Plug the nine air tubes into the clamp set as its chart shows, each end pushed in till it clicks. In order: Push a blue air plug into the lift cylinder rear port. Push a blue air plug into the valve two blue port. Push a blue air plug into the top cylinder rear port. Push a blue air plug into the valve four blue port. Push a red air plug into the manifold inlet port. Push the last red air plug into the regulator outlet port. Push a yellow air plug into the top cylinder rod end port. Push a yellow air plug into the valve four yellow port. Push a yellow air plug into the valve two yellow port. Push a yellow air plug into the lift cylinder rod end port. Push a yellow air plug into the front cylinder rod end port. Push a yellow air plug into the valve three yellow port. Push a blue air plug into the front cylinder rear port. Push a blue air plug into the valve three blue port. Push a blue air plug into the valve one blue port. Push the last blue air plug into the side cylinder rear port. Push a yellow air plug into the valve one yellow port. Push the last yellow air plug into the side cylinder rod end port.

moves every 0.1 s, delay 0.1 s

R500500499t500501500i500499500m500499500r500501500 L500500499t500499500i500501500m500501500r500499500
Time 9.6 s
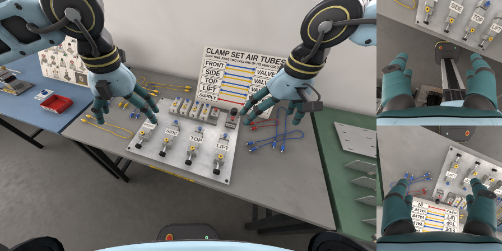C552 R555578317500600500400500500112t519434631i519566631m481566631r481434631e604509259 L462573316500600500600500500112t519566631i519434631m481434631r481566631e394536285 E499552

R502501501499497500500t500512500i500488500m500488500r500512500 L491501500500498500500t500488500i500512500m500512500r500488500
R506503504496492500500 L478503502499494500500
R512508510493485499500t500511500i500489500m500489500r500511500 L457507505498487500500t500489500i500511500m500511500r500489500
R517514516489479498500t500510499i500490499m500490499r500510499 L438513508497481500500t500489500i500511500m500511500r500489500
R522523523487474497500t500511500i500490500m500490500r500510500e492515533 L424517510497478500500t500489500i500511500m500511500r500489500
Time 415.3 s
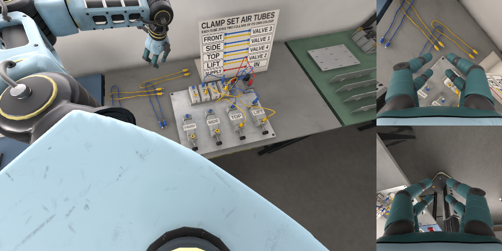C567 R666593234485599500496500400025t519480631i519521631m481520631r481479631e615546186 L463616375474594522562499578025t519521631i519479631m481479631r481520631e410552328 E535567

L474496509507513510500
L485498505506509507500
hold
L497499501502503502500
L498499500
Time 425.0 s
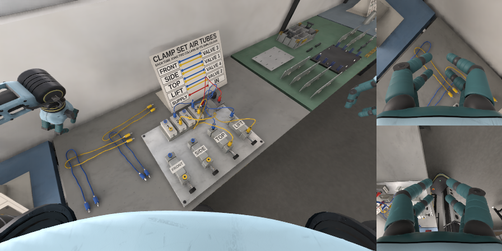C558 R639596325488599492553500415025t519480631i519521631m481520631r481479631e623549257 L384618328456589510521500598025t519521631i519479631m481479631r481520631e373555256 E502557

L516517490501485487500
L523522487500479482500
Re500500500 L530525484499473479500e501507501
L535527481497467475500e502509501
L541527479495460473500e501510498
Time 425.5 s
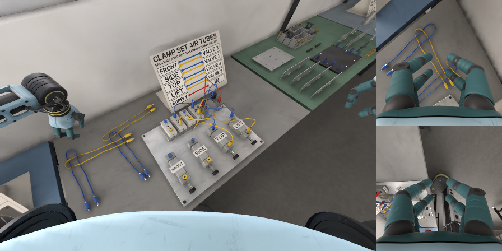C558 R639596325488599492553500415025t519480631i519521631m481520631r481479631e623549257 L392625324472596502499498600025t519521631i519479631m481479631r481520631e373555257 E502557

L546525479493453471500e501509498
L551521479489447470500e501510497
L553516481484442469500e500509496
L553509485479437469500e501511496
L550502490474434470500e500510494
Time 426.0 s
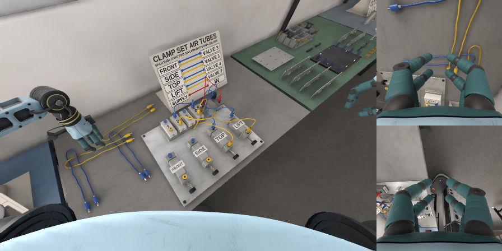C558 R639596325488599492553500415025t519480631i519521631m481520631r481479631e623549257 L414636314521596485435526571025t519521631i519479631m481479631r481520631e373560256 E502557

L545497496469432471500e500511492
L537492503465431471500e500511491
L528489510461432472500e500510491
L519487515458434473500e500509490
L509487520457437473500e500507490
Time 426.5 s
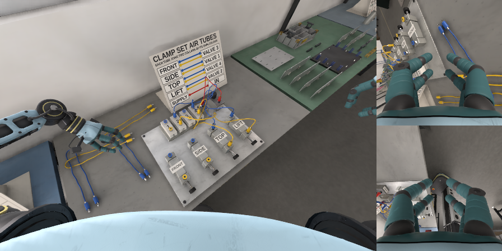C558 R639596325488599492553500415025t519480631i519521631m481520631r481479631e623549257 L431634314567574489426565483026t519521631i519479631m481479631r481520631e373563253 E502557

L500488523457441474500e499504488
L491491524459446474500e499503488
L485493524461451475500e500505490
L481495521465457477500e500504490
L479497519470463479500e500503492
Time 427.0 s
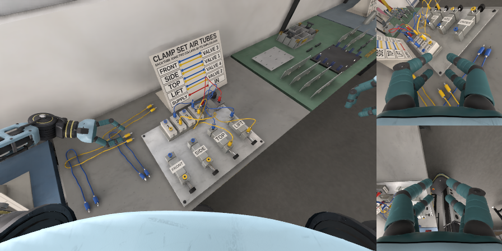C558 R639596325488599492553500415025t519480631i519521631m481520631r481479631e623548257 L432628325587545521502538408026t519521631i519479631m481479631r481520631e372565248 E502557

L480498515475470482500e500502493
L482499512480476486500e500501495
L487499508486483490500
L491500504492489494500
hold
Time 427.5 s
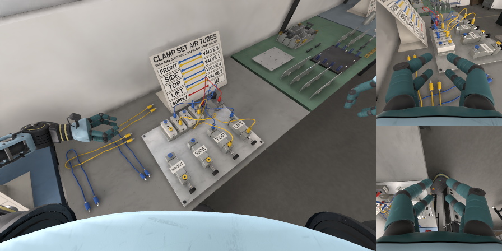C558 R639596325488599492553500415025t519480631i519521631m481520631r481479631e623549257 L424628332584536540543502410026t519521631i519479631m481479631r481520631e372566245 E502557

L498499500499498499500
hold
hold
L500500498
hold
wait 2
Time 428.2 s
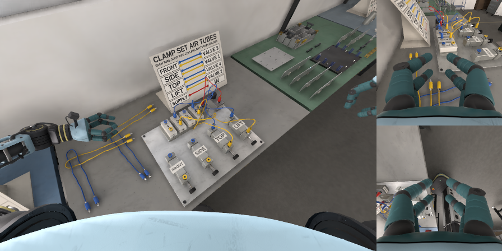C558 R639596325488599492553500415025t519480631i519521631m481520631r481479631e623549257 L424628332583536542545500411026t519521631i519479631m481479631r481520631e372566245 E502557

L500499498
hold
hold
hold
L500504498500500501500t500507500i500493500m500493500r500508500
L500510499499500502500
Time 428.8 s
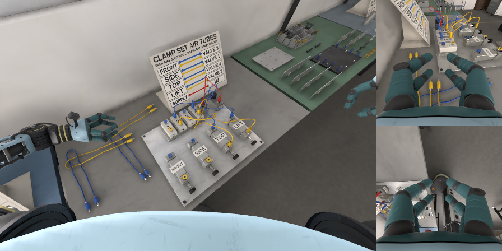C558 R639596325488599492553500415025t519480631i519521631m481520631r481479631e623549257 L424629332583536542545500411027t519522631i519479631m481478631r481521631e372566245 E502557

L500520499498500503500i500493500
L501527500498500504500r500503500
L501534499498500504500
L501537499m500499500
L501535499499500502500
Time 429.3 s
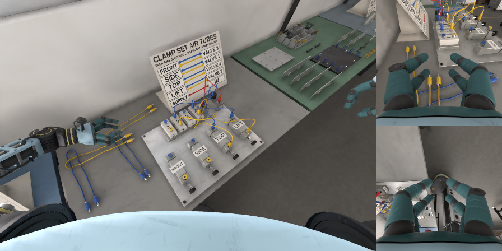C558 R639596325488599492553500415025t519480631i519521631m481520631r481479631e623549257 L424638332582540541545500411040t519528631i519472631m481472631r481528631e374573245 E502557

L501529499
L500519499
hold
hold
L500500499
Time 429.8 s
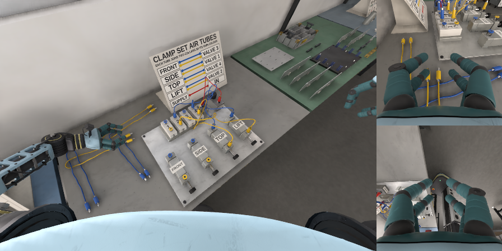C558 R639596325488599492553500415025t519480631i519521631m481520631r481479631e623549257 L424648332581542541545500411040t519528631i519472631m481472631r481528631e377582246 E502557

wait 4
L499499500
hold
L499499500
hold
hold
L498503498501500499500t500489500i500511500m500511500r500489500
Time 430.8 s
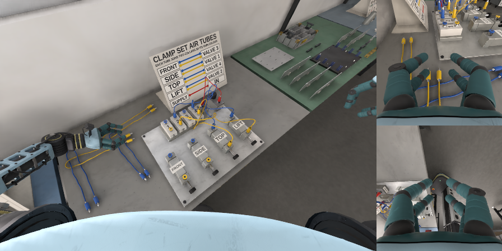C558 R639596325488599492553500415025t519480631i519521631m481520631r481479631e623549257 L424648332581542541545500411040t519528631i519472631m481472631r481528631e377582246 E502557

L497507497501500498500t500493498i500512497m500511497r500489497
L496510497502499497500t500497500i500504500m500504500r500496500
L496511497502499497500t500496500i500505500m500504500r500496500
L496511497502499497500t500490498i500514496m500514496r500486496
L496512497502500497500t500497501i500503501m500503501r500497501
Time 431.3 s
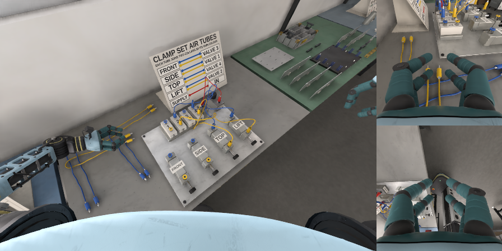C558 R639596325488599492553500415025t519480631i519521631m481520631r481479631e623549257 L423651332582538542546500411019t519518630i519483630m481482630r481517630e380586246 E502557

L497517498t500494498i500511497m500511497r500489497
L498522498t500486494i500521490m500521490r500479490
L499523499t500501501i500496502m500496502r500504502
L500520499i500491503m500491503
L500512499r500511504
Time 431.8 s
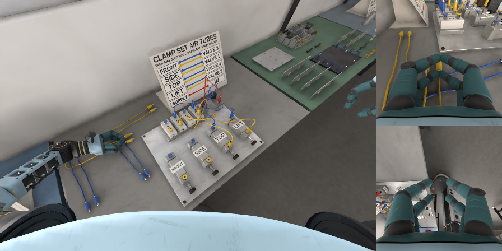C558 R639596325488599492553500415025t519480631i519521631m481520631r481479631e623549257 L422659331583536543545500411007t519513630i519490629m481489629r481511629e384593248 E502557

L501507499
L501502500i500497501m500497501
L503502501m500497501r500504501
L503502501m500496501
L504502501r500505501
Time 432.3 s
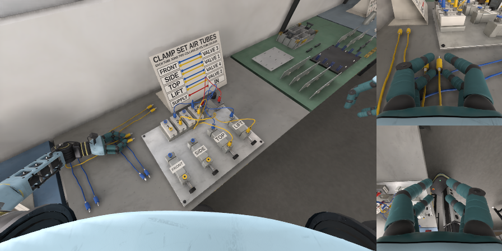C558 R639596325488599492553500415025t519480631i519521631m481520631r481479631e623549257 L422661332583536543546500411017t519516631i519484631m481485630r481514630e385594249 E502557

Lm500495502
Lr500506502
L502502500m500494502r500507502
hold
Lr500508503
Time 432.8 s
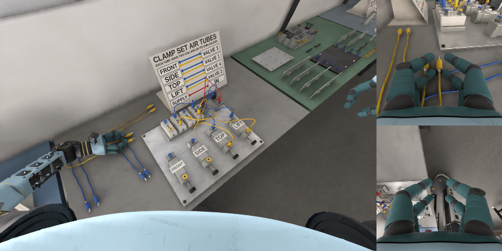C558 R639596326488599492553500415025t519480631i519521631m481520631r481479631e623549257 L423661332583536543546500411017t519516631i519483631m481485631r481514630e385594249 E502557

Lm500494502r500508503
Lr500509503
Lm500494502
Lm500494501r500510503
L501501499t500495500i500506500m500504500r500500502
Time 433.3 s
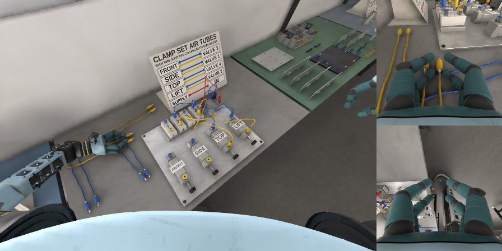C558 R639596326488599492553500415025t519480631i519521631m481520631r481479631e623549257 L423661332583536543546500411017t519516631i519483631m481483631r481515630e385594249 E502557

Lm500505500r500498501
Lt500495500m500506500r500497501
Lt500495500i500506500m500507499r500496500
Lt500495500i500506500m500507499r500495500
Lt500495500i500506500m500508499r500495500
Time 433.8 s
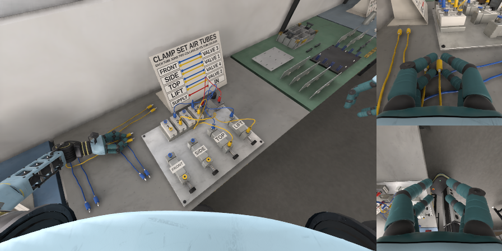C558 R639596326488599492553500415025t519480631i519521631m481520631r481479631e623549257 L423661332583536542545500411002t519509631i519491631m481487632r481513631e385594249 E502557

Lt500494500i500506500r500494500
Lt500494500i500506500m500507500r500499500
Lt500494499i500507499m500507499
Lt500494499m500508499
L501500500m500509498r500499499
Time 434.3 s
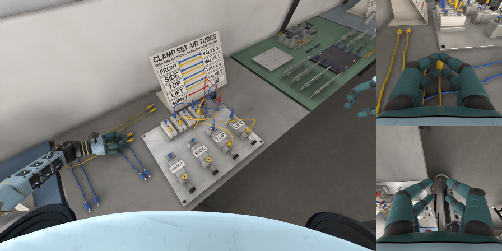C558 R639596326488599492553500415025t519480631i519521631m481520631r481479631e623549257 L423661332583536542545500411000t519505633i519493633m481492633r481513632e385594249 E502557

L501495499t500493497i500510495m500508496r500492497
L501489499t500489494i500518491m500514492r500484494
L500480499t500484492i500524487m500519489r500478491e490489492
L500477499t500484491i500525486m500521488r500478490e490487492
L500483498i500525486
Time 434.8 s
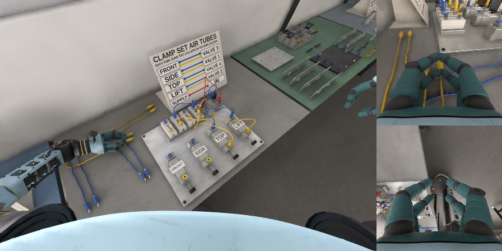C558 R639596325488599492553500415025t519480631i519521631m481520631r481479631e623548257 L423657332583536543546500411000t519504632i519494633m481495632r481510631e383592247 E502557

hold
Lt500485492m500520489r500481490
Lt500489495i500519491m500513493r500488494
Lt500492497i500514494m500509496r500492497
hold
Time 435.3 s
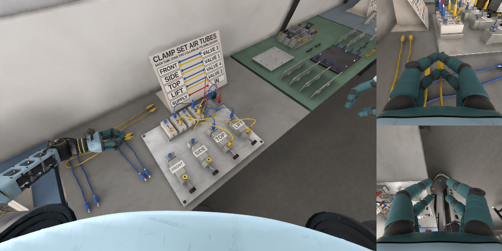C558 R639596325488599492553500415025t519480631i519521631m481520631r481479631e623549257 L423653332583536543546500411000t519504632i519493633m481495631r481509631e381589246 E502557

hold
Lt500491496i500515493m500510495r500491496
Lt500490495i500517492m500511494r500489495
Lt500489495i500518492m500513494r500488495
Lt500490496i500516493m500511495r500490496
Lt500491496i500515494m500509496r500492497
L506506499i500515493
L513515499
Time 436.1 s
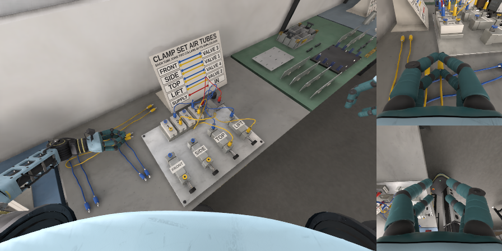C558 R639596325488599492553500415025t519480631i519521631m481520631r481479631e623549257 L424654332583536543546500411000t519504633i519493634m481495632r481509631e382590246 E502557

L515520499t500490495i500516492m500511495r500490496
L511519499i500517492m500512494r500489495
L505513499t500493496i500513493m500509495r500492496
Lt500502498i500502496m500499498r500499498
Lt500510499i500492498m500490500r500506500
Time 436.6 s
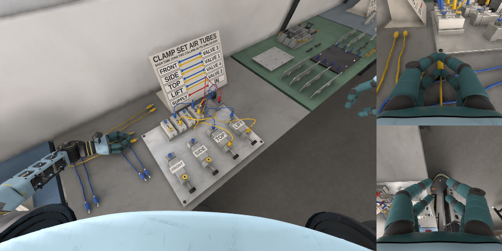C558 R639596325488599492553500415025t519480631i519521631m481520631r481479631e623549257 L428660332583536543545500411000t519505632i519493633m481495631r481509631e385594247 E502557

Lt500512499i500489498m500488500r500508500
Lm500488500r500509501
Li500494500m500493500r500505501
Lm500497500
hold
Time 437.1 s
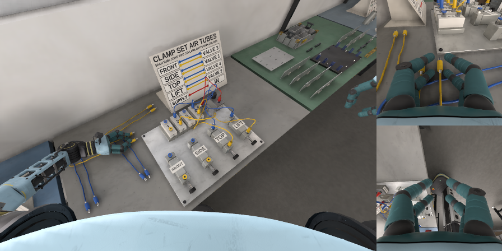C558 R639596325488599492553500415025t519480631i519521631m481520631r481479631e623549257 L428661332583536543546500411018t519517631i519483631m481482631r481517631e385594247 E502557

L499494499m500501500
L499487499r500499500
L499477499
L499470499t500502500i500497500m500498500r500502500
L500469499t500503500i500496500m500496500r500504500
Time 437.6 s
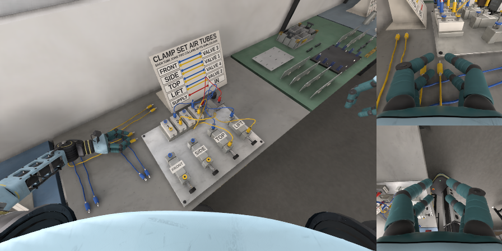C558 R639596325488599492553500415025t519480631i519521631m481520631r481479631e623549257 L428656332583536543546500411018t519517631i519483631m481483631r481517631e383592246 E502557

L500473499t500503500
L501482499r500502500
L500490499
hold
hold
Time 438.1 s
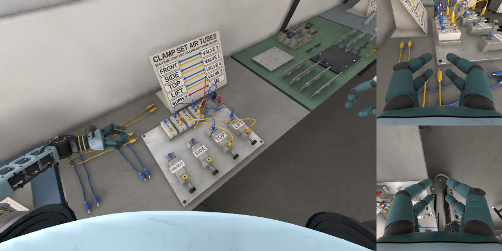C558 R639596325488599492553500415025t519480631i519521631m481520631r481479631e623549257 L428648332583536543546500411025t519520631i519479631m481479631r481520631e379585245 E502557

hold
hold
hold
L498511496500499500500t500498499i500503499m500503499r500497499
L496522494500497500500t500494498i500509497m500509497r500490497
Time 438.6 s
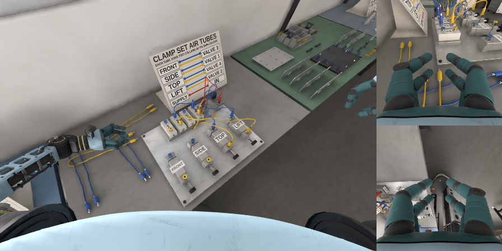C558 R639596325488599492553500415025t519480631i519521631m481520631r481479631e623549257 L427648332583536543546500411025t519520631i519480631m481479631r481520631e379585245 E502557

L496530494t500498499i500503499m500503499r500496499
L498530496t500495499i500509497m500508498r500491497
L499525498t500501501i500500501m500500501r500499501
L500520499t500496499i500507498m500507498r500492498
L500513499t500501501i500499501m500499501r500501501
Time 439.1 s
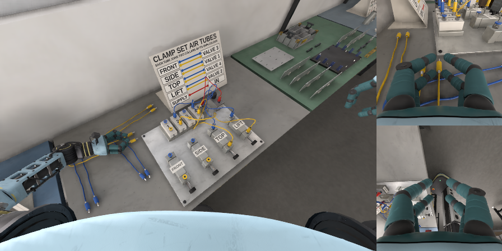C558 R639596325488599492553500415025t519480631i519521631m481520631r481479631e623549257 L427658331582536545548500412013t519516630i519487629m481486629r481512629e383591245 E502557

Lt500501501i500496502m500497502r500505502
L501502500m500495502r500507502
L503501501r500508502
L504501501r500508502
L504502501r500508502
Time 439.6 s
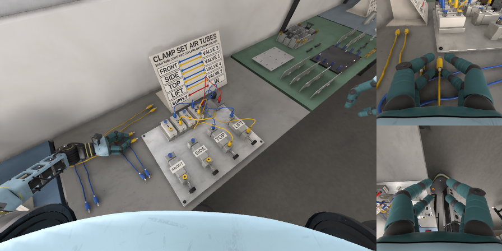C558 R639596325488599492553500415025t519480631i519521631m481520631r481479631e623549257 L427661331582536545548500412017t519517631i519483631m481484631r481514630e384594246 E502557

Lr500507502
Lr500507502
hold
Lr500507502
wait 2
Lt500495500i500506500m500504500r500499501
Lr500497501
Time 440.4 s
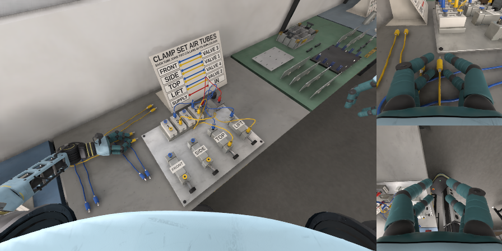C558 R639596325488599492553500415025t519480631i519521631m481520631r481479631e623549257 L427661332582536545548500412018t519517631i519483631m481484631r481516630e384594247 E502557

Lm500504500
L501501499t500495500i500506500m500505500r500496501
Lt500495500i500506500m500505500r500496500
Lt500495500i500506500r500495500
Lt500495500i500506500m500505500r500495500
